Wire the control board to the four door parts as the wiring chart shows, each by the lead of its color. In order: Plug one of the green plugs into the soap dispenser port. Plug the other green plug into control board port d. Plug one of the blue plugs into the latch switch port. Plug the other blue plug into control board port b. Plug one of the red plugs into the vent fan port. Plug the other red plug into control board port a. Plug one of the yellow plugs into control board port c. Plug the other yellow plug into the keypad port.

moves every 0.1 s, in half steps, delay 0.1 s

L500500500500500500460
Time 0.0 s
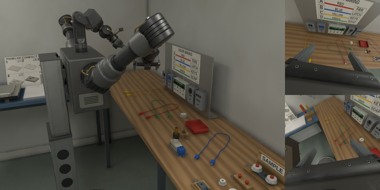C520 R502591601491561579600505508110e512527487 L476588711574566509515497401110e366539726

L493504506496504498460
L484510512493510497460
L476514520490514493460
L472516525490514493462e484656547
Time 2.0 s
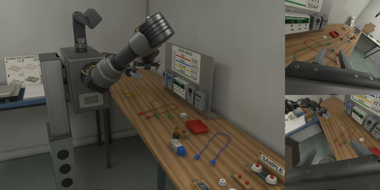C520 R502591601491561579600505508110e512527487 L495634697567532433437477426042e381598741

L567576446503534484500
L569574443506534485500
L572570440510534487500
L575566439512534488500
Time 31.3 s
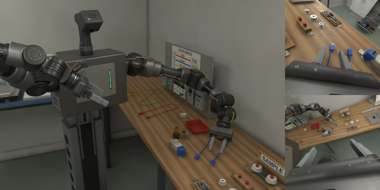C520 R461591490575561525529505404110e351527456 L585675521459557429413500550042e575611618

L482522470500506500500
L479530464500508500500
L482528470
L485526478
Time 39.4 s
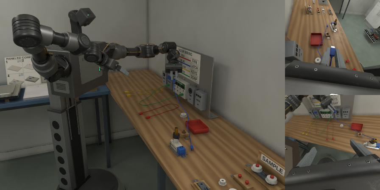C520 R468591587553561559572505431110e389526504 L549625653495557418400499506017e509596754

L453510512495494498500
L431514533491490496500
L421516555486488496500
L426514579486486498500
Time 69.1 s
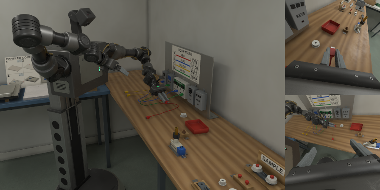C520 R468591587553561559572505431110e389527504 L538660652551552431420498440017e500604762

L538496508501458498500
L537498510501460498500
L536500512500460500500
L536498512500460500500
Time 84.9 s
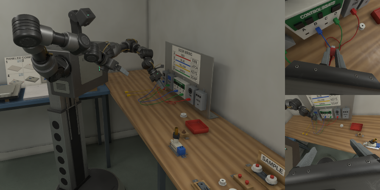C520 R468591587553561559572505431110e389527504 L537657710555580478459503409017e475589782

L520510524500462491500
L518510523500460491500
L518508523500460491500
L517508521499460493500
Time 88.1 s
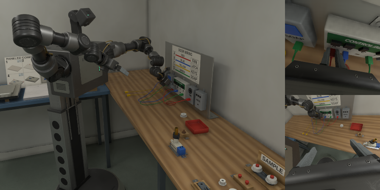C520 R468591587553561559572505431110e389527504 L558664727567570524533500406017e501584764

hold
hold
L497500497
L501502498499500502510
L501502498499500502509
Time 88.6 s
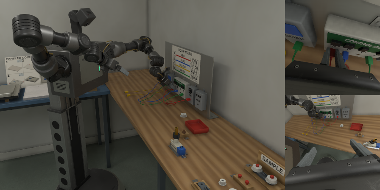C520 R468591587553561559572505431110e389527504 L558664727567570524533500406017e502583764

hold
hold
hold
L496498500
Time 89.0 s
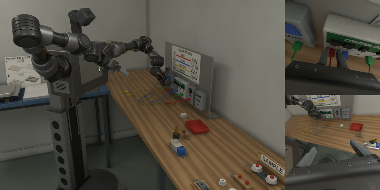C520 R468591587553561559572505431110e389527504 L558665726567571524533500406026e502583764

L494498499
R500500500
R500500500 L499500497
hold
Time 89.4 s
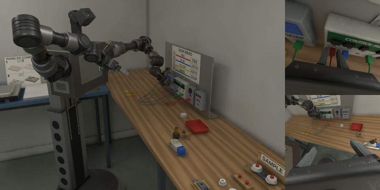C520 R468591587553561559572505431110e389527504 L558664726567571524533500406026e502583764

L500500500500500500474
hold
hold
hold
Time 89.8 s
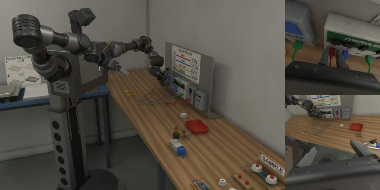C520 R468591587553561559572505431110e389527504 L558664726567571524533500406018e502583764

hold
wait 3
L506500501
L512502503
L515504505
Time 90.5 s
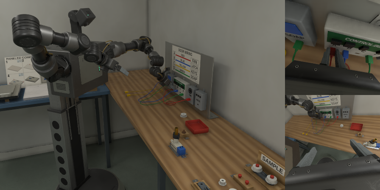C520 R468591587553561559572504431110e389527504 L558664726566571524533500406017e502583764

L521506507
hold
hold
hold
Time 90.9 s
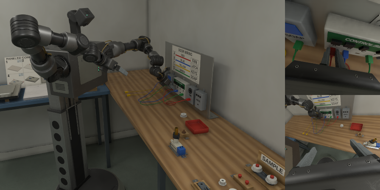C520 R467590586553560559572504431110e389527504 L558664726566571523533500406017e501583764

L515504505
L508502501
L503502499
L499500497
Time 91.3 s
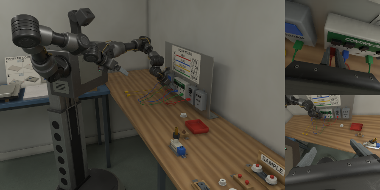C520 R468591587553561559572505431110e389527504 L558664726566571524533500406017e501583764

L497500497
hold
hold
L497500497499502502517
hold
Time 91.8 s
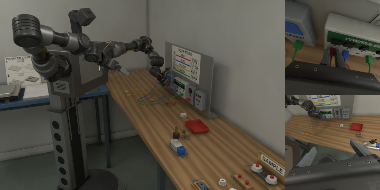C520 R468591587553561559572505431110e389527504 L558664726567570524534500406017e502583763

hold
L498498499500500500500
L498496499
L489484495
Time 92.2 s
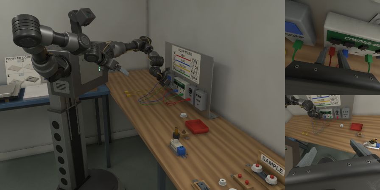C520 R468591587553561559572505431110e389527504 L557664726567571523533500406034e502583764

L481468487498502499508
L479448469493508497500
L480438450485518494500
L495440426482524492500
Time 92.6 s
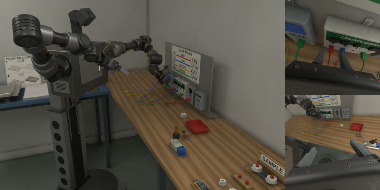C520 R468591587553561559572505431110e389527504 L554658723568571520531498405042e501581764

L511448406480528491500
L521458391479530489500
L524464386480530487500
L520464384482530486500
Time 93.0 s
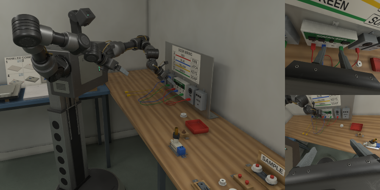C520 R468591587553561559572505431110e389527504 L555648705574567498513483402042e499581766

L514462384484530486500e522492479
L508462381486530487500
L508462383489528486500
L506462382491528485500
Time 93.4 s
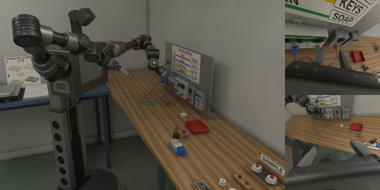C520 R468591587553561559572504431110e389526504 L559640682577559476491473404042e504579762

L505462384491526485500
L504462386493526486500
L502462385495524487500
L502462385497524486500e541490433
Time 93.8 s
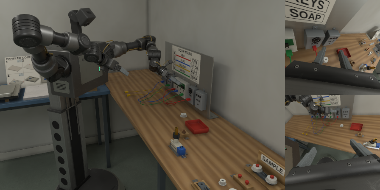C520 R468591587553561559572505431110e389526504 L560633659577549459471470409042e512579752

L500464384499524487500
L501462389501524487500
L499464388503524488500
L498464390505522489500e533478416
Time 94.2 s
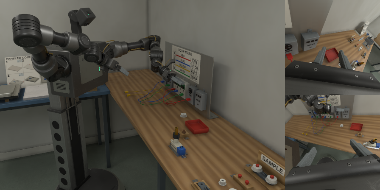C520 R468591587553561559572505431110e389526504 L561625636573543447454473416042e520577737

L498464390505522489500e530474413
L496464389507522490500
L496464389508522491500
L495466391511520490500
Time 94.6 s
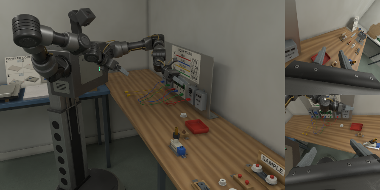C520 R468591587553561559572505431110e389527504 L561618613567540437439480423042e526573720

L495468393510520491500e509468406
L492466389512520492500
L488468392514520493500
L480472397515520496500
